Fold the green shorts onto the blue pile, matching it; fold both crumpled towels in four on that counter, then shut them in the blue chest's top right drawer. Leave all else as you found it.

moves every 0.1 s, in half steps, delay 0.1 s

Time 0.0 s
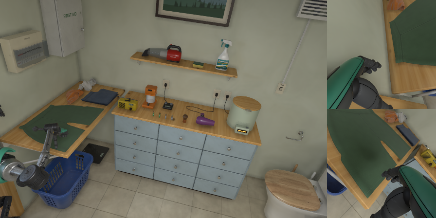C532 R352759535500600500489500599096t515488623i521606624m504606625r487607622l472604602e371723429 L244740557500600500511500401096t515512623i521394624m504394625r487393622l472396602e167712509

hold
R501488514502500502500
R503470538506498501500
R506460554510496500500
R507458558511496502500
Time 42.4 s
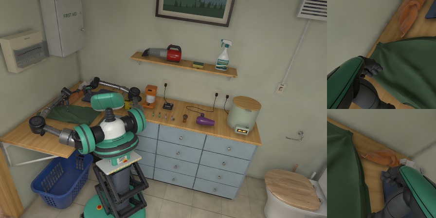C532 R356754683498600505418495557081t515499624i521595625m503595625r487595622l473594607e461726665 L325756635500600500575501434082t515502625i521405626m504405625r487404622l472404607e322729538

R453524509498464498500i500502500r500502500l499504498e462522494 L512518508500486500500t500503500i500497500m500497500r500498500l500497499
R453522509496466499500t500498500i500503500m501502500r500503500l500503499e455518490 L510514508500486500500
R455526508496466499500t500498500m501502500 L512516508498484500500t500502500i500498500m500497500r500497500l500498499
R453524509498466498500t500498500i500502500m500503500r500503500 L512516508500484500500
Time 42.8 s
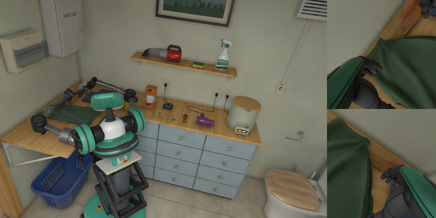C532 R345760685499600501405499530088t515496624i521598625m504598625r487598622l472599605e451731663 L328760637500600500583500445089t515505625i521401626m504401625r487401622l472402605e323729542

R455522510498468498500m500502500l500501500 L510516508500486500500t500501500
R472512504498480498500t500499500
R492504500 L502502502500498500500
hold
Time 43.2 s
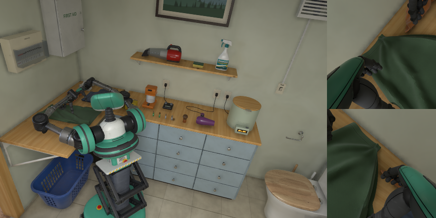C532 R339762686501600499402501518090t515494624i521599625m504599625r487600622l473598606e442733659 L328762638500600500586500449090t515506625i521401626m504401625r487400622l472401605e323729545

hold
R495516497500498502500 L492516502
R487534495500496502500 L484534504
R484540493500496500500 L482542504500498498500
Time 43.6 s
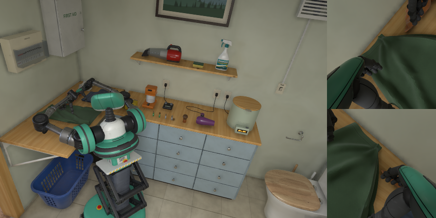C532 R338766685499600500401500517090t515494624i521599625m504599625r487600622l473598606e442735659 L327766638500600500586500449090t515506625i521401626m504401625r487400622l472401605e323731545

R486538493500496500500 L484538504
R488534494502496500500 L486534503e497508497
R491532496500496500500 L490530502500498502500
R493528497500496500500 L492526502
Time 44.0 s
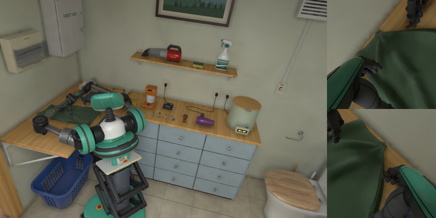C532 R335775684500600500401500514090t515494624i521599625m504599625r487600622l473598606e439739659 L324775639500600500587500450090t515506625i521401626m504401625r487400622l472401605e322733544

R496524499500496500500e500504498 L496524501
R500522498500496500500 L498524498
R502520498 L500522498
R502520500 L500518500
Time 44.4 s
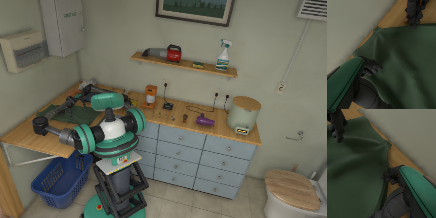C532 R335779683500600500401500511090t515494624i521599625m504599625r487600622l473598606e439741659 L323779639500600500587500450090t515506625i521401626m504401625r487400622l472401605e322736544

R500518500 L500518502
R500516500 L502518500
R500516500 L502516500
R500514500 L500512500
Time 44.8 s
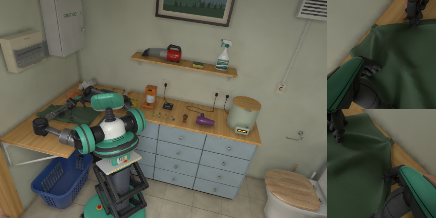C532 R335784684500600500401500511090t515494624i521599625m504599625r487600622l473598606e439743659 L323784639500600500587500450090t515506625i521401626m504401625r487400622l472401605e322737544

R500512500 L500512500i500499500r500501500l500501500
R500510500 L500510498t500495501i499501500m500501500r500505500l500504502
R502508500 L502508498t500490502i499504501m500503500
Lt500489502i500505501
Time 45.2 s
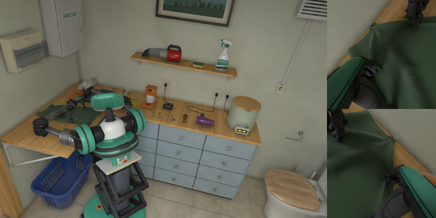C532 R335785684500600500401500512090t515494624i521599625m504599625r487600622l473598606e440744659 L323785639499600500587501450086t515502625i521402626m504402625r487404622l472405607e322738544

L500506500
Lr500501500
Lt501496500i500501500
Lt501497500
Rm500500501
Lt500499500r500501500
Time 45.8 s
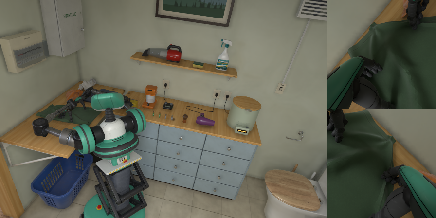C532 R335785684500600500401500512090t515494624i521599625m504599626r487600622l473598606e440744659 L323785639499600500587500450083t515500625i521404626m504403625r487405622l472405607e322738544

Rt500501500i500499500m500499500r500498500l499500500 Ll500501500
Rt500506501i500497501m500498500r500493500l500497502 Lt501494501i500503500m500502500r500501500
R498506500t500511502i499494501m500497500
Rt500513502i499493501m500496500 Lm500502500r500501500
Rt500510501i500495500
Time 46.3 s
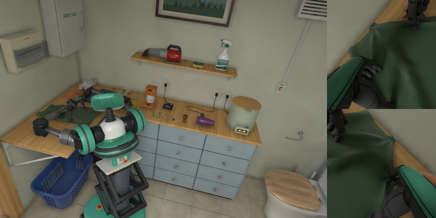C532 R335785683500600500401500512080t515501626i521595626m504597625r487593622l473595607e440744659 L323785639499600500587500450079t515499626i521405626m504403625r487406622l472406607e322738544

R500506500t501506500i500498500l500499500 Lt500498500
Rt501505500i500498500m500498500r500499500l500499501 Lt500496500r500501500
Rt501505500m500497500r500498500l500498501 Lt501490500i500504500m500504500
Rt501506500i500497500m500496500r500497500 Lt501482500i500508501m500506500
Rt501514500i500493500m500494500l500498501 Lt502470498i500515501m500510500r500502500l500501501
